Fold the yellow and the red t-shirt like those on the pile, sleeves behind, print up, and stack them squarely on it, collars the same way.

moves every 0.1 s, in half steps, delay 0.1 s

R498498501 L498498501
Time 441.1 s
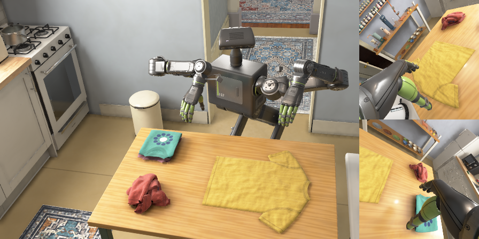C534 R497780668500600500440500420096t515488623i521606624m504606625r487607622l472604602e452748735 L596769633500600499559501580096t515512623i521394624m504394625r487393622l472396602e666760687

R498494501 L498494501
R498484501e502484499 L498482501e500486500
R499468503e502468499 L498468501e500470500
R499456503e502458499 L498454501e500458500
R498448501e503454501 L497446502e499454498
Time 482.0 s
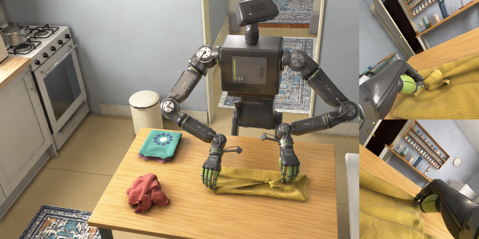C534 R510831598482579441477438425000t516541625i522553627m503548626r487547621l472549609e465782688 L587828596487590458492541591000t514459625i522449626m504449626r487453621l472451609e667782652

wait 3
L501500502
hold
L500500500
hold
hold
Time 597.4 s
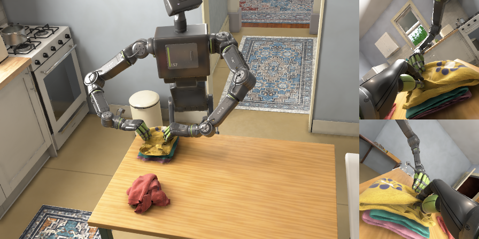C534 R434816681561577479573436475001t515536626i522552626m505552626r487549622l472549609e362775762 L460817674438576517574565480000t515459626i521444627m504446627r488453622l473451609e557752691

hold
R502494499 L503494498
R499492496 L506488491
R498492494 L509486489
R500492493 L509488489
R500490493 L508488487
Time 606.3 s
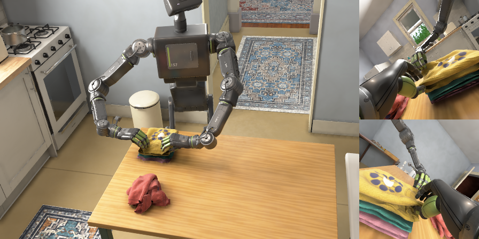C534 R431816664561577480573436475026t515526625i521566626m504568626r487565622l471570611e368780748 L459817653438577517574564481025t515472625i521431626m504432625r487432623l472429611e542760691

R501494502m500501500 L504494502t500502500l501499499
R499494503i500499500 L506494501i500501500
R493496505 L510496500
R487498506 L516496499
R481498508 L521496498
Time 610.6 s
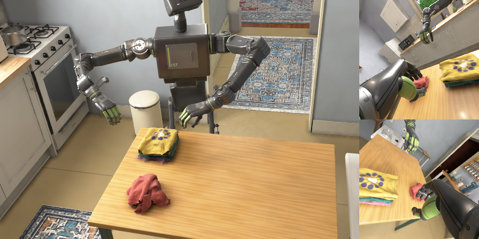C534 R400780668519597483572474436031t515524625i521569626m504569625r487570621l472572610e353747762 L487777644462592496592538510030t515476624i521431625m504430625r488430621l473428609e574716699

L466468475499474520500
L467464469502468521500
L467462467503462522500
L470460463506458523500
L479460461509456523500
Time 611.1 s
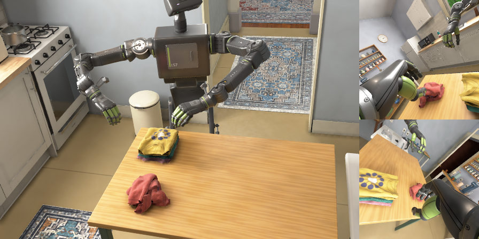C534 R400780668519597483572474436031t515524625i521569626m504569625r487570621l472572610e353747762 L476768635448584483576554536030t515476624i521431625m504430625r488430621l473428609e575720698

L487462463513454523500
L498468465517452522500
L506476469521450520500e502524496
L516486477525450515500e502526496
L524496486530450511500e503524498
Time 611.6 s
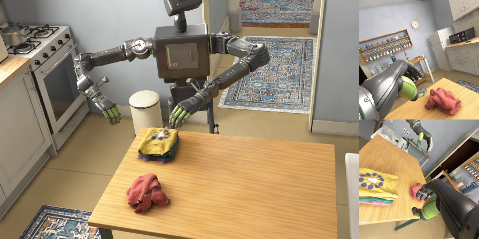C534 R400780668519597483572474436031t515524625i521569626m504569625r487570621l472572610e353746762 L474760625442576471539557572030t515476624i521431625m504430625r488430621l473428609e575724697

L527506494527456504500e501520497
L527520501520466486500e490520492
L527532511519474470500e483520490
L525538522520482465500e480518489
L527536532521490464500e484516491
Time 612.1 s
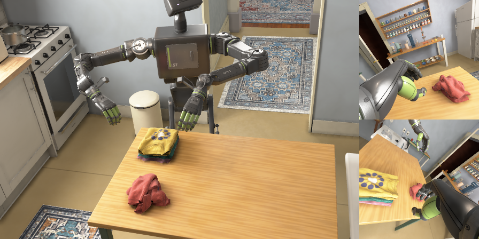C534 R400780668519597483572474436031t515524625i521569626m504569625r487570621l472572610e353747762 L481765624461587470514537592030t515476624i521431625m504430625r488430621l473428609e574730696

L527534540524496464500e488514493
L525530544525500469500e486510493
L523526545524502471500e486514493
L519520543522502475500e489510495
L515512536516504482500e489508495
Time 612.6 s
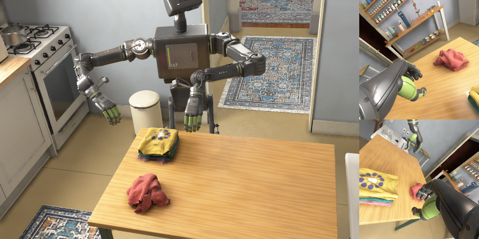C534 R400780668519597483572474436031t515524625i521569626m504569625r487570621l472572610e353747762 L489775636490599491519511598030t515476624i521431625m504430625r488430621l473428609e571734694

L513508530513506484500e493504497
L510504522509504489500e493502497
Re499496498 Le497504495
hold
hold
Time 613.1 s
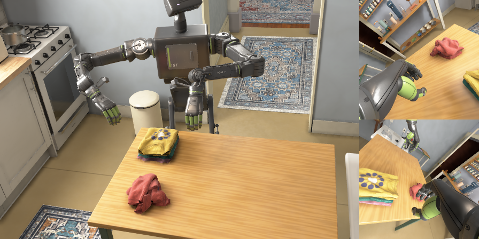C534 R400779668519597483572474436031t515524625i521569626m504569625r487570621l472572610e353747762 L491777642500600500522500597030t515476624i521431625m504430625r488430621l473428609e570735694

L504500502
L504498502500500500500
R502496503500502500500
R504498502503504501500
R504500502507506503500
R506504501512510504500 L501498502
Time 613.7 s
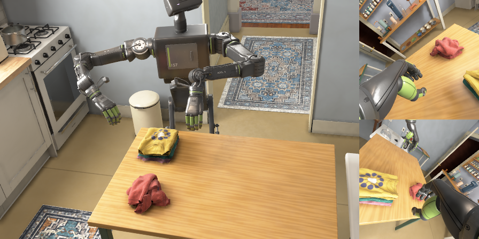C534 R400780668519597483571475434031t515524625i521569626m504569625r487570621l472572610e353746762 L491777642500600500522500597030t515476624i521431625m504430625r488430621l473428609e570735694

R507504500518516505500e501496484
R506504498519524506500
R504500495518528509500
R502500492518534512500e503490476
R498494487515538511500
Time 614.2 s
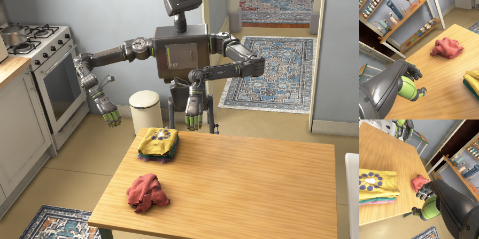C534 R400781668512599496559490420031t515524625i521569626m504569625r487570621l472572610e353746758 L491777642500600500522500597030t515476624i521431625m504430625r488430621l473428609e570735694

R497488485510540510500e505486475
R494486485504538509500e504486481
R493480483498536508500e503486483
R495482486497530507500e503484483
R495484489498522504500
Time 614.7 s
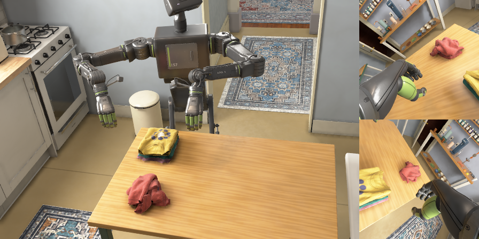C534 R398779663502600501527501404031t515524625i521569626m504569625r487570621l472572610e354742752 L491777642500600500522500597030t515476624i521431625m504430625r488430621l473428609e570735694

R497490495499514503500
hold
R503496501498500501500
hold
R502498503
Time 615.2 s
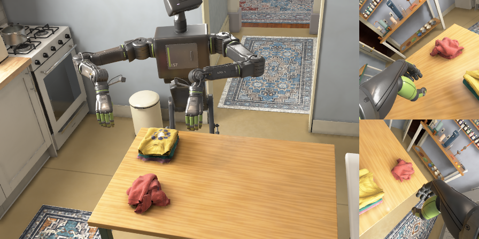C534 R397777661500600500516500401031t515524625i521569626m504569625r487570621l472572610e355740751 L491777642500600500522500597030t515476624i521431625m504430625r488430621l473428609e570735694

hold
B503505497
B508514492
B515524485
B521533480
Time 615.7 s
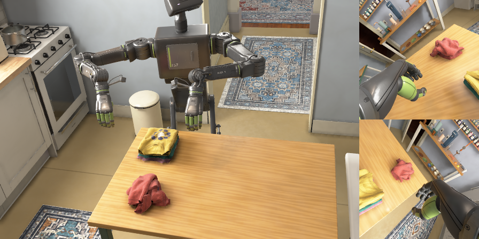C534 R398777661500600500514500401031t515524625i521569626m504569625r487570621l472572610e357740751 L491776640501600499524500597030t515476624i521431625m504430625r488430621l473428609e571735691

B526541475
B530547472
B533551469
B533553467
B534553467
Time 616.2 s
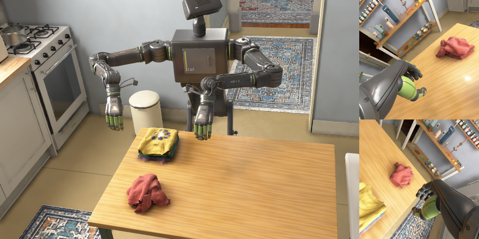C534 R411777652500600500504500400031t515524625i521569626m504569625r487570621l472572610e377740746 L502777621500600500534500594030t515476624i521431625m504430625r488430621l473428609e584735667

B533551469
B530546472
B526541474
B520533479
B515524485
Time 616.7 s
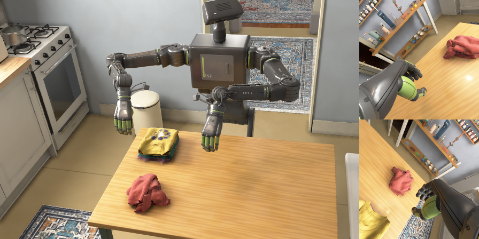C534 R421777642500600500493500400031t515524625i521569626m504569625r487570621l472572610e399740741 L508777602500600500544500590030t515476624i521431625m504430625r488430621l473428609e595735637

B509514492
hold
hold
hold
hold
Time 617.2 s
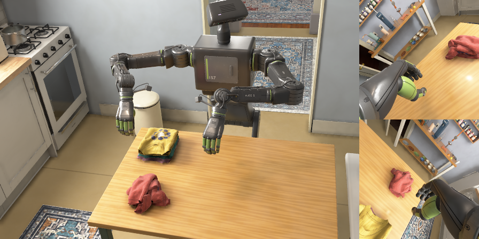C534 R423777641500600500490500400031t515524625i521569626m504569625r487570621l472572610e404740739 L509777599500600500546500589030t515476624i521431625m504430625r488430621l473428609e598735629

hold
hold
hold
hold
hold
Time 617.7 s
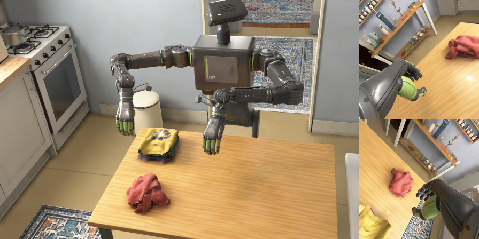C534 R423777641500600500491500400031t515524625i521569626m504569625r487570621l472572610e404740738 L509777598500600500546500589030t515476624i521431625m504430625r488430621l473428609e598735629

R493508490t500492500i500508500m500508500r500508500l500508500 L495512493t500508500i500491500m500492500r500492500l500491500
R486520476500502500500t500490500i500510500m500510500r500510500l500510500 L489528481500502500500t500510500i500490500m500490500r500490500l500490500
R476534458500506500500 L480546467
R469544448500506500500 L471556461501504502500
R467548445500506500500 L470560460
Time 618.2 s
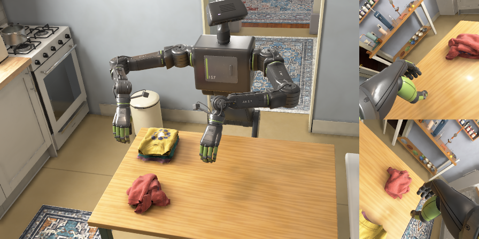C534 R418783634500600500488500401049t515515625i521579626m504579625r487579621l472581610e405742734 L505785593500600500547500588048t515485624i521421625m504421625r488421621l473419609e595739629

R466544446498506501500 L471560461498504501500
R465544449498506501500 L471560461498504501500
R465544449498506501500 L470560460498504501500e453528506
R466546446499506503500 L470560460498504501500e447526507
R468544447499506503500 L471558461498504501500
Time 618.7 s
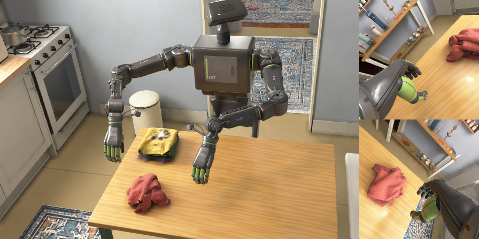C534 R408797619501600500483500402051t515514625i521579626m504579625r487580621l472582610e408748721 L496802582500600500551499586050t515486624i521421625m504421625r488420621l473419609e583748629

R473536458498506501500 L477546470
R482524471 L485532479498502501500
R494508487 L493514490
hold
hold
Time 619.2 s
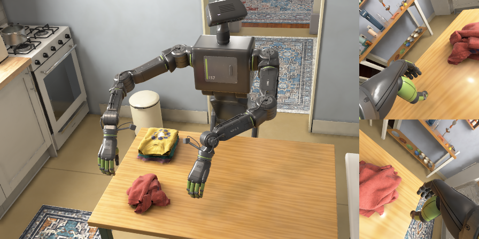C534 R402805610500600500480500402051t515514625i521579626m504579625r487580621l472582610e412752710 L491812575500600500553500585050t515486624i521421625m504421625r488420621l473419609e573753632

hold
R503498501
hold
R511496495t500507500i500495500m500495500r500495500l500497499 L507496503
R526494485500498500500 L512494504
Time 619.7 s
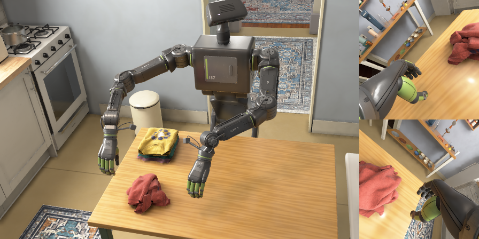C534 R403805610500600500479500402050t515514625i521579626m504579625r487580621l472582610e412752710 L491812575500600500553500585050t515486624i521421625m504421625r488420621l473419609e573753632

R545492474500496500500i500495500m500495500r500495500l500497500e514496467 L521492503
R562492463500496500500m500499500r500497500l500496500e520496458 L530490501
R570492457500494500500t500507498i500496499m500498499e526502453 L534490504
R570494457500494500500t500502500i500498500m500499500e529504451 L534490504
R566496462498494501500t500506499i500496500m500497500e527500455 L535488505
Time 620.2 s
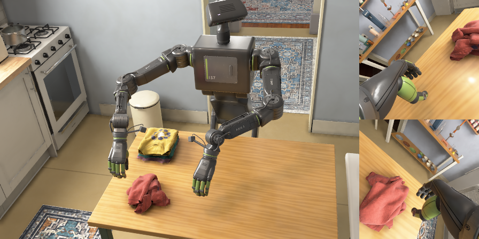C534 R417803600500600500484500401035t515524624i521572625m504574625r487574621l473575609e416752702 L498810575500600500553500585050t515486624i521421625m504421625r488420621l473419609e579753630

R563496464498494501500t499497500i500501500m500499500 L538488506
R561494465500494500500t500497500i500501500 L539488505
R561496468500496500500 L539490505
R557496471500496500500 L542490505
R554496473500494500500 L542490505
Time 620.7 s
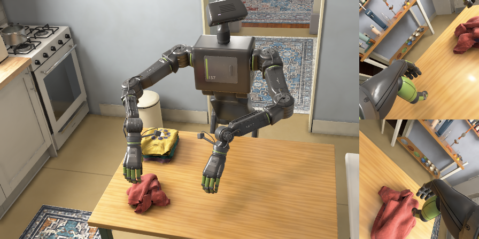C534 R433803590500600500489500401036t515522624i521572625m504572625r487573621l473575609e423752691 L507808576500600500553500585050t515486624i521421625m504421625r488420621l473419609e590752630

R552504474498494501500 L542490505e534490501
R550520478498494501500 L543488507
R545538481500494500500 L546488507
R544556482500494500500 L548488506
R537558487 L544490504
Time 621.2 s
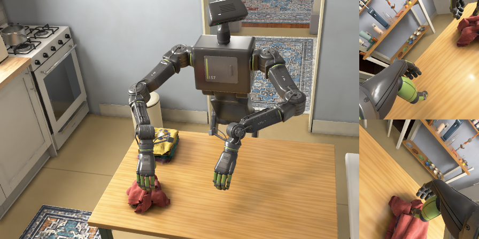C534 R447809583500600500495500400036t515522624i521572625m504572625r487573621l473575609e432754683 L520805577500600500553500585050t515486624i521421625m504421625r488420621l473419609e602750631

R528546491500498500500 L535492505
R517528496500498500500 L521494505
R507510500 L508496504
hold
L499498503
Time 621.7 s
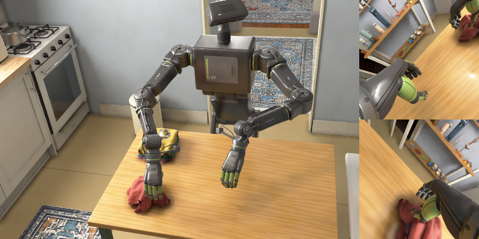C534 R452819581500600500496500400036t515522624i521572625m504572625r487573621l473575609e438760680 L526804577500600500553500585050t515486624i521421625m504421625r488420621l473419609e609749632

R501498504
hold
R501500504
R500518507
R500536510
R501540509
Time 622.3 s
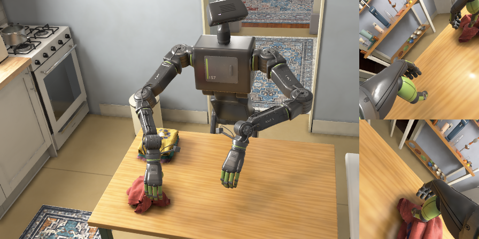C534 R452821581500600500496500400036t515522624i521572625m504572625r487573621l473575609e438761680 L526804577500600500553500585050t515486624i521421625m504421625r488420621l473419609e609749632

R503534508e511512498
R502526506
R501520504
R501518504
R499516503
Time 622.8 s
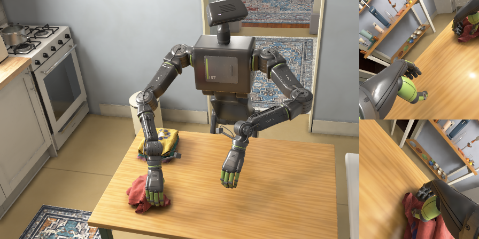C534 R452830582500600500496500400036t515521624i521572625m504572625r487573621l473575609e440764680 L526804577500600500553500585050t515486624i521421625m504421625r488420621l473419609e609749632

R499510503t499500501
R499506503
hold
R501504504
hold
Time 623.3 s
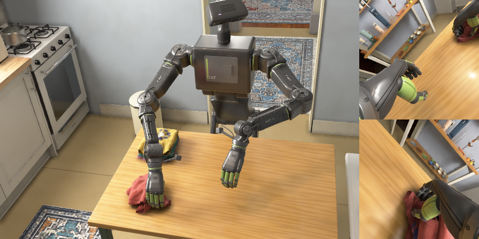C534 R452832582500600500496500400036t515522625i521572625m504572625r487573621l473575609e441766680 L526804578500600500553500585050t515486624i521421625m504421625r488420621l473419609e609749632

Rt500499500
Rt500506500i500495500m500496500r500495500l500495500
hold
Ri500495500m500496500r500495500l500495500
Rt501507499i500495500m500496500r500495500l500495500
Rt501507499i500495500m500496500r500495500l500495500
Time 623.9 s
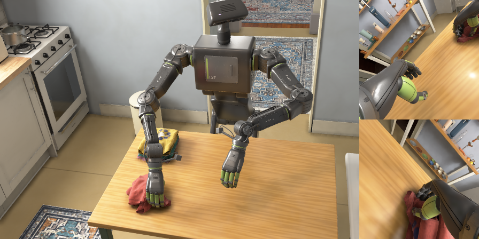C534 R452832582500600501496501400029t514524625i521568625m504568625r487569621l472570609e441766680 L526804578500600500553500585050t515486624i521421625m504421625r488420621l473419609e609749632

Ri500495500m500496500r500495500l500495500
Ri500494500m500496500r500495500l500495500
Rt500502500i500494500m500496500r500495500l500495500
Rt501500500i500494500m500496500r500495500l500495500
Ri500493500m500495501r500495500l500495500
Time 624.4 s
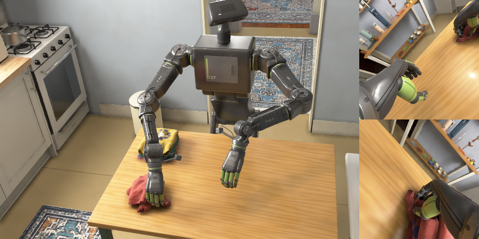C534 R452832582500600501496501400019t514527625i521560626m504562625r487561621l472563609e441766680 L526804578500600500553500585050t515486624i521421625m504421625r488420621l473419609e609749632

Ri500493499m500495500r500495500l500495500
Ri500492499m500495500r500495500l500495500
Ri500493499m500494500r500495500l500495500
Ri500494499m500495500r500495500l501495500
Ri500494499m500494500r500494500l501495500
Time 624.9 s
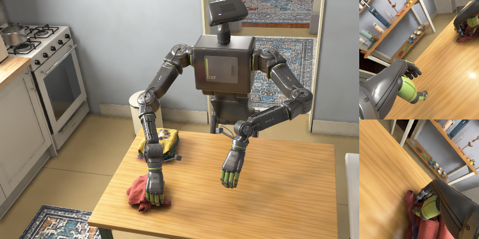C534 R452832582500600500496500400013t514526625i521552626m504555626r487554622l472555609e441766680 L526804577500600500553500585050t515486624i521421625m504421625r488420621l473419609e609749632

Rm500494500r501495500l501495500
Rt501504500i500499500m500498500
Rt501515497i499494498m501497498l500498500
Rt503526492i498488495m501495496
Rt504532488i498484492m501492495
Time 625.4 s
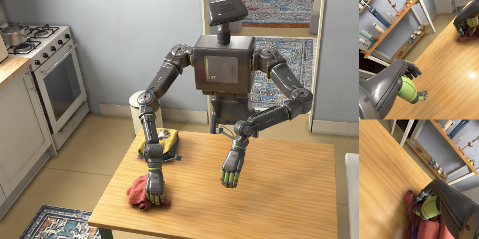C534 R452832582500600500496500400006t515528625i521548625m504550626r488548622l473549609e441766680 L526804577500600500553500585050t515486624i521421625m504421625r488420621l473419609e609749632

Rt503528489
hold
hold
Rm500492496
hold
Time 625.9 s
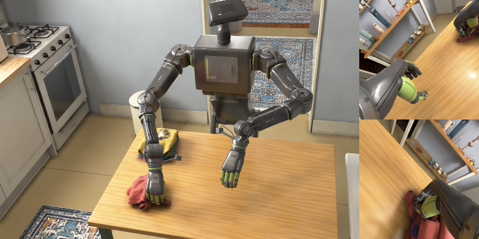C534 R452833582500600500496500400000t515534624i520548625m504549625r488547622l472549610e441766680 L526804577500600500553500585050t515486624i521421625m504421625r488420621l473419609e609749632

Rt503527489m501491496
hold
hold
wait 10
R501500504
R503484505
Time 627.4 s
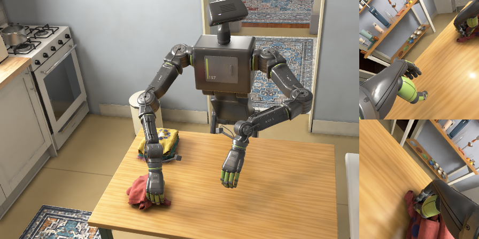C534 R452833582500600500496500400000t515535624i520548625m504549625r488547622l472549610e441766680 L526804577500600500553500585050t515486624i521421625m504421625r488420621l473419609e609749632

R506466505
R508456504
R508454504
R509452503
R509452503
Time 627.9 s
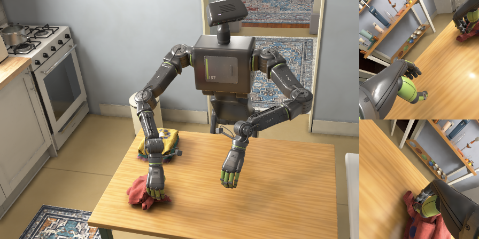C534 R454825583500600500496500400000t515535624i520548625m504549626r488547622l472549610e438763681 L526804577500600500553500585050t515486624i521421625m504421625r488420621l473419609e609749632

R508456504
R508458504e495480496
R506474505e496482498
R502490503
hold
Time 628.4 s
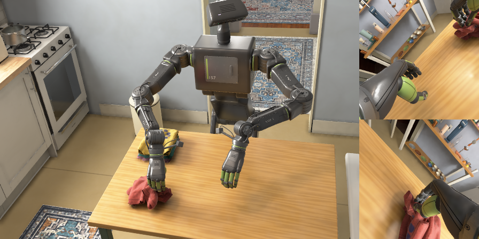C534 R456814583500600500496500400000t515535624i520548625m504549626r488547622l472549609e435757681 L526804577500600500553500585050t515486624i521421625m504421625r488420621l473419609e609749632

hold
hold
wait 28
R502494503 L501496502
R505478504496500501500 L508490504497500502500
R511458505488500501500 L519484506493502505500
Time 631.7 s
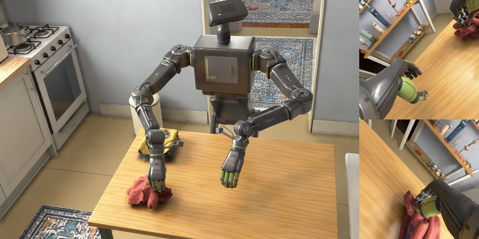C534 R456814583500600500496500400000t515535624i520548625m504549626r488547622l472549609e435757681 L526804577500600500553500585050t515486624i521421625m504420625r488420621l473419609e609749632

R516434506484500501500 L531476510490502507500
R522418507481500501500 L538468513488502508500
R526412509478500500500 L539466515487504509500
R527414511478498500500 L539468515487504509500
R527416508480498499500e486476507 L537468516487502509500e551486526
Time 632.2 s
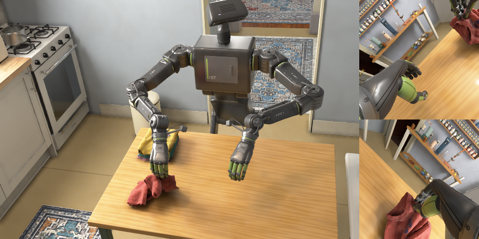C534 R461794584499598483496483402000t515535624i520548625m504549626r488547622l472549609e429753685 L535797580493599489555513583050t515486624i521421625m504421625r488420621l473419609e621748636

R527416508480500499500e489476505 L536466517487502509500e547488526
R528418510479500502500e494480502 L536466517488504508500
R531416510478500500500e496480501 L535468520487504509500
R531416510478498500500 L534468521487504509500
R532418512478498500500 L535466522487504509500
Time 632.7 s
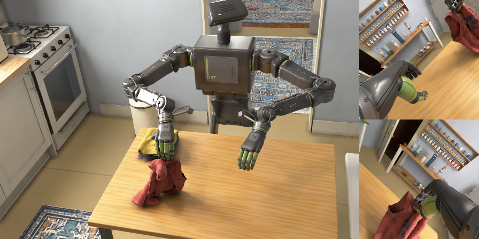C534 R469771585499593463497463407000t515535624i520548625m504549626r488547622l472549609e425747688 L545788583484596477556528578050t515486624i521421625m504421625r488420621l473419609e636746645

R535420512480498499500 L535466522487502509500
R537420511480496499500 L533468523488502511500
R538422513479496502500 L531468525488504511500
R536422514479498502500e508476490 L531468525488504508500
R537420516480498499500 L531466525488504508500
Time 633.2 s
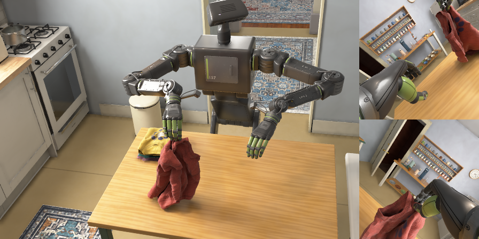C534 R480749587500584446500446416000t515535624i520548625m504549626r488547622l472549609e426743687 L554780589474590466555543572050t515486624i521421625m504421625r488420621l473419609e648744656

R537420516480496499500 L529464524487504509500
R536420514478496500500 L525464526487504509500
R535422515480498499500 L522464526488504511500
R533420516480498499500 L520462523488504511500
R531420517480498499500e514472488 L520462523490504510500
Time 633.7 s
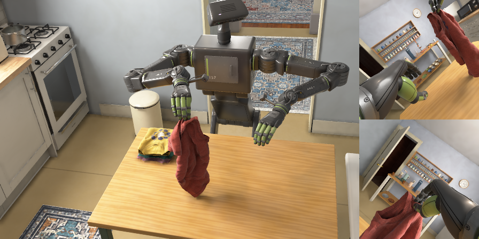C534 R490727590502572431501431428000t515535624i520548625m504549626r488547622l472549609e429737684 L561770595465583457553556564050t515486624i521421625m504421625r488420621l473419609e657741669

R532420519480498499500e515470487 L520460523490502510500
R532420519483498500500e518468488 L517460522488502511500
R531420517483496500500 L515460521487504509500
R531424517483496500500 L515460521488504508500
R523434516483498500500 L511462517491502508500
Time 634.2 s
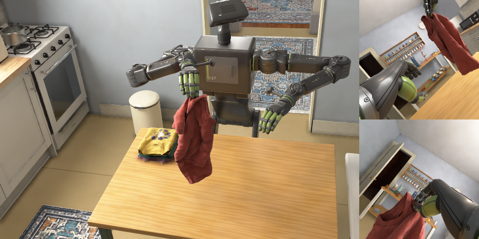C534 R500705594504559419503419441000t515535624i520548625m504549626r488547622l472549609e433729680 L567759600456574449549567556050t515486624i521421625m504420625r488420621l473419609e663738680

R515456511487500499500 L506476513495502506500
R506476508 L500488507
R501492504
hold
L499498503
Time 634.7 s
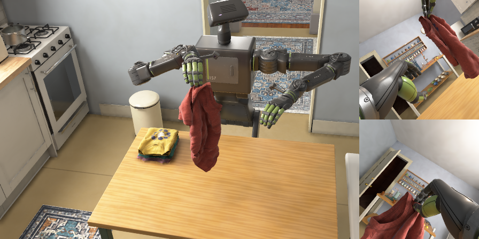C534 R503697595504553415503415447000t515535624i520548625m504549626r488547622l472549609e436726679 L568755602453571448547571553050t515486624i521421625m504420625r488420621l473419609e664737684

hold
hold
R496498505
R495498506 L497496502
hold
